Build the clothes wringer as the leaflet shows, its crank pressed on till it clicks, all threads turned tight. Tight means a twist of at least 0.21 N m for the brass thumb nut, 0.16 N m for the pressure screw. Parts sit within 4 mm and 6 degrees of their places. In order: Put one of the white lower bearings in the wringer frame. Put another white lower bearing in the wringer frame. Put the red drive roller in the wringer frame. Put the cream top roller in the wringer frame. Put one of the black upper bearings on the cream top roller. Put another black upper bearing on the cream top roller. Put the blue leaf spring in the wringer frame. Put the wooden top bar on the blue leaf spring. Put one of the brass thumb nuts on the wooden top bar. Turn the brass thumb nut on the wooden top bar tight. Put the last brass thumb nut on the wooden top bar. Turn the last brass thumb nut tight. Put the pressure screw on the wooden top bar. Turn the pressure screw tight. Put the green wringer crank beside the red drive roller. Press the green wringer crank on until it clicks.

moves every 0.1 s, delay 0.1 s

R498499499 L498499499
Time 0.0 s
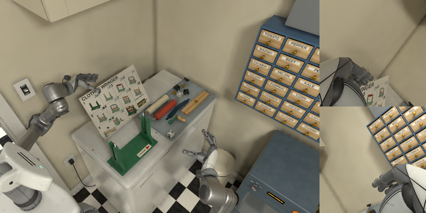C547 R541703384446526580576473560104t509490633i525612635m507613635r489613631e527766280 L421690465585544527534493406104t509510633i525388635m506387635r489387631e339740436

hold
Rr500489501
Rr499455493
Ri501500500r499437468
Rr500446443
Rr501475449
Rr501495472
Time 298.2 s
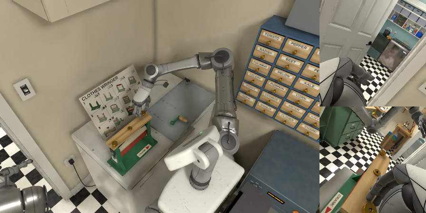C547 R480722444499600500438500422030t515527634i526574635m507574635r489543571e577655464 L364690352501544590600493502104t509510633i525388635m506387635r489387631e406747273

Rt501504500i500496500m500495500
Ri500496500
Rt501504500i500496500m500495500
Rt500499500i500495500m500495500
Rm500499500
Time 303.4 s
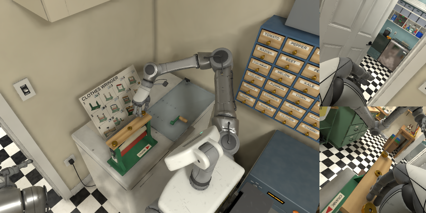C547 R480722444500600500441500419028t515529634i525573635m507573635r489543572e576655464 L364690352501544590600493502104t509510633i525388635m506387635r489387631e406747273

Rt500502500i500491500m500495500
Rt500499500i500496500m500495500
Rt501509498i499498499m500497499
Rt503525492i498491497m500490496r500500497
Rt505539484i498485494m499485492
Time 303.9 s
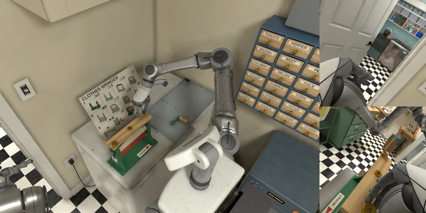C547 R480722444500600500441500419020t515531634i525568635m507567635r489543571e576655464 L364690352501544590600493502104t509510633i525388635m506387635r489387631e406747273

Rt505541481i498482493m499483491r500500497
Rt505540482i497481493m499482491r500500497
Rt505540482r500500497
R501499498500501500500t505540482r500500497
R501499499500503500500t505540481r500500497
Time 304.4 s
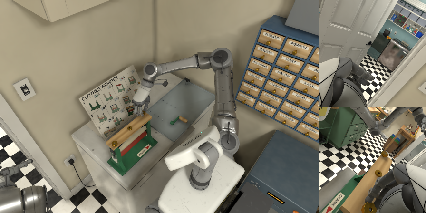C547 R480722444500600500441500419018t516532634i526567635m506567635r489543566e576655464 L364690352501544590600493502104t509510633i525388635m506387635r489387631e406747273

R501499499500510500500t505540481r500501497
R501499499500518500500t505540481r500501497
R501499499500521500500t505540482
R501499500500521500500t505539482m500481491r500501498
R500499500500518500500t504539482i497484493
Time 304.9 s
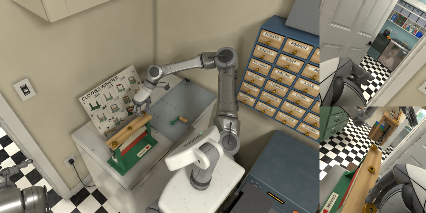C547 R480722444500600500420500440017t516534634i526565635m507568635r489545562e582652462 L364689352501544590600493502104t509510633i525388635m506387635r489387631e406747273

R500499500500515501500t504539482m499479490r500501499
R500499500501509501500t504539482i497485494r500502499
Rt504539482i497486494m497479490
R500499501500501500500t504539482
Rt504538482
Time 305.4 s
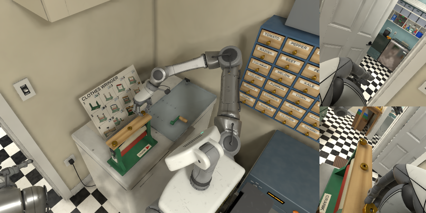C547 R480722444500600500413500451017t516533634i527565634m507569635r489547560e584650460 L364690352501544590600493502104t509510633i525388635m506387635r489387631e406747273

R501499499500500500500t504538482
Rt504538482
Rt504538483
Rt504538483
R501499499500500500500t504538483
Rt504538483
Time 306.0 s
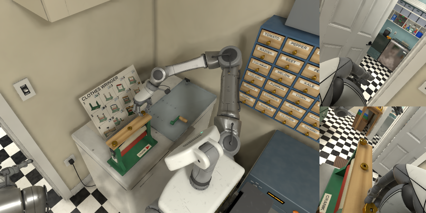C547 R480722444500600500413500451017t516534634i527565634m507569635r489547560e584650460 L364690352501544590600493502104t509510633i525388635m506387635r489387631e406747273

Rt504538483
Rt504538483
Rt504536485i496486495m499480491
Rt502518494i498493498m499490496
Rt500500499i501500500m500499500
Rt500499500i500501500m500501500
hold
Rt500501500i499501500m500501500
Rt500500499i500502500m500501500
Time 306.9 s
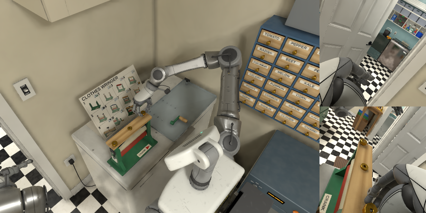C547 R480722444500600500413500451022t515531634i527567635m507571636r489547560e584650460 L364690352501544590600493502104t509510633i525388635m506387635r489387631e406747273

Rt499496500i500506500m500505500r500499501
Rt499494500i500509500m500508500r500498505
Ri499507500m500506499r500497507
Rt500498500m500501500r500497507
Ri499500500m500498500r500499506
Rt500501500
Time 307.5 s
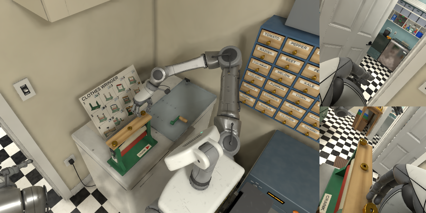C547 R480722444500600500413500451035t514525634i526576635m507577635r489543568e584650460 L364690352501544590600493502104t509510633i525388635m506387635r489387631e406747273

hold
Rr500500501
hold
R501492500500501500500
R500481500
R502477500503497501500
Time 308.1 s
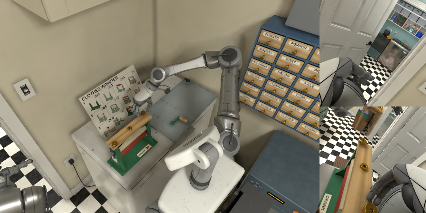C547 R480720444500600500412500452033t515526634i526575635m507576635r489544571e585648459 L364690352501544590600493502104t509510633i525388635m506387635r489387631e406747273

R507481500507490501500
R510489500510484502500
R512498500513479503500
R513504500515476504500
R513504501515475504500
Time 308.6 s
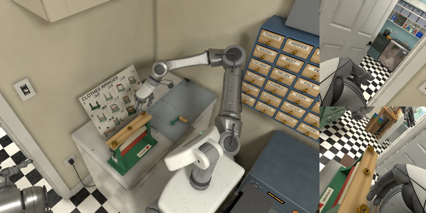C547 R484714445493598517428507431033t515526634i526575635m507576635r489544571e588648459 L364690352501544590600493502104t509510633i525388635m506387635r489387631e406747273

R513503502515475503500
R512503503515475503500
R511503503515475503500
R511502503515476502500e503499499
R511501504515476502500
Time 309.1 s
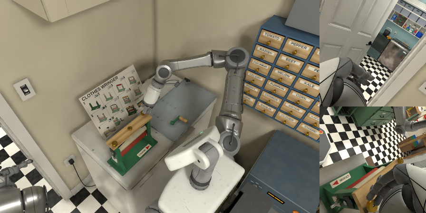C547 R489715447473589536467527410033t515526634i526575635m507576635r489544571e592650459 L364690352501544590600493502104t509510633i525388635m506387635r489387631e406747273

R510501504515476502500
R509501504515476502500
R509500505515475501500
R509499505515475501500
R508499505516476501500
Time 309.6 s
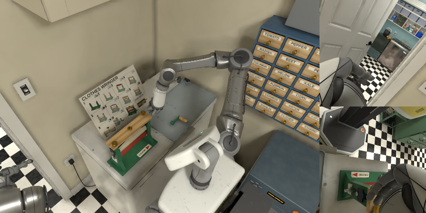C547 R493715450450576542508553415033t515526634i526575635m507576635r489544571e597652459 L364690352501544590600493502104t509510633i525388635m506387635r489387631e406747273

R509499505516476500500e504499497
R509498505515476499500e505498497
R508498504515476499500
R508498504516476499500
R509498505516476498500
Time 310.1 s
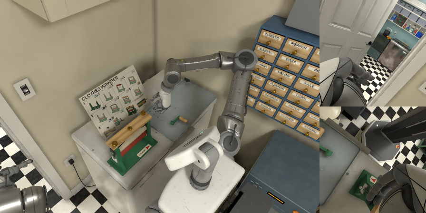C547 R496715453431564535541574447033t515526634i526575635m507576635r489544571e601653457 L364690352501544590600493502104t509510633i525388635m506387635r489387631e406747273

R509497505515476497500
R509497505515476496500
R509497505516477495500
R510497505516477495500
R510497505516477494500e506498496
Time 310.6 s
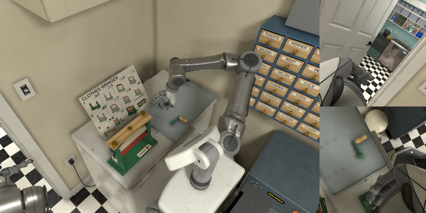C547 R500713455423560519561579495033t515526634i526575635m507576635r489544571e606654456 L364690352501544590600493502104t509510633i525388635m506387635r489387631e406747273

R511496506516477493500e506498496
R511496506516477492500e506499497
R512496506517478491500
R513496506517479491500
R513496507516479490500
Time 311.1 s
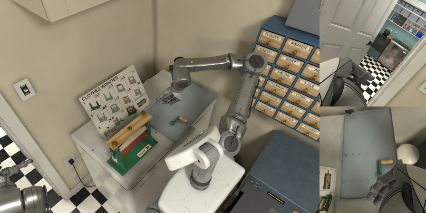C547 R506712459427568505562564546033t515526634i526575635m507576635r489544571e611655454 L364690352501544590600493502104t509510633i525388635m506387635r489387631e406747273

R514496507516479488500
R515495508517480487500
R516495508517481486500
R517494508516482485500
R518494509516482484500
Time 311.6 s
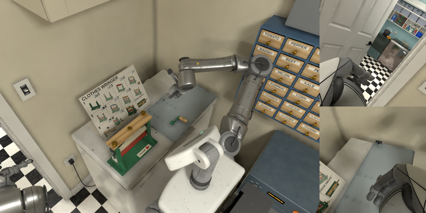C547 R515710463444583502548530583033t515526634i526575635m507576635r489544571e616656452 L364690352501544590600493502104t509510633i525388635m506387635r489387631e406747273

R520496515515485484500
R521500523512488484500
R520507532508494487500
R518514541502501492500
R516518546499504495500e502505501
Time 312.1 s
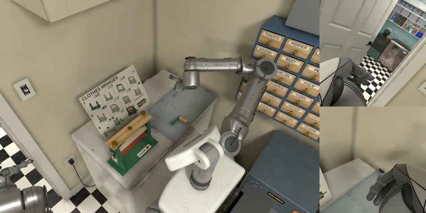C547 R526712476467594511532500595033t515526634i526575635m507576635r489544571e622661451 L364690352501544590600493502104t509510633i525388635m506387635r489387631e406747273

R516519547498505496500e499503502
R516518546498506496500e495502504
R516519546498506496500
R515519547498506496500
R516519547499506496500
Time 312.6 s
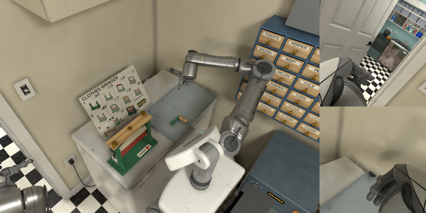C547 R535722503477597508540502592033t515526634i526575635m507576635r489544571e619662453 L364690352501544590600493503104t509510633i525388635m506387635r489387631e406747273

R516519547499505496500
R516519546499505496500
R515519546499506496500
R515519547499506496500e472499514
R515519547499505496500
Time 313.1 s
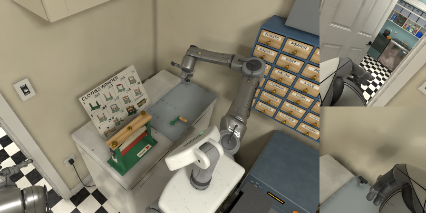C547 R543733529486599506549502587033t515526634i526575635m507576635r489544571e609663459 L364689352501544590600493503104t509510633i525388635m506387635r489387631e406747273

R514517547499505496500
R515518547499506496500
R515519547499506496500
R514519545499505496500
R513517543500505497500
